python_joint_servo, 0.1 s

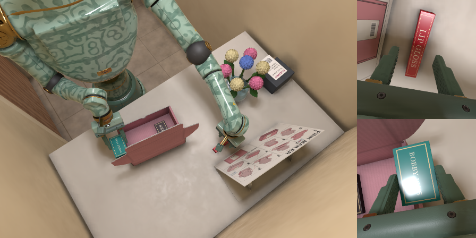R joints 8 -3 -35 116 18 -112 65, 422 -59 125, 57 0 -82, 1 -100 0, 54. L joints 55 23 -32 41 70 -102 -40, 573 356 54, 0 0 -100, -96 -28 0, 52. Torso joints 419. Base. Camera 786 55 1148, -33 13 -94, 41 91 -1
right.servo_j([0.137, -0.057, -0.604, 2.031, 0.308, -1.960, 1.139])
right.gripper.move(0.054)
left.servo_j([0.957, 0.394, -0.567, 0.708, 1.228, -1.779, -0.705])
left.gripper.move(0.052)
torso.move(0.419)
base.move(0.000, 0.000, 0.000)

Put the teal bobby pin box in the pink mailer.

right.servo_j([0.222, -0.088, -0.764, 1.898, 0.295, -1.976, 1.317])
right.gripper.move(0.051)
left.servo_j([0.958, 0.392, -0.568, 0.702, 1.226, -1.773, -0.710])
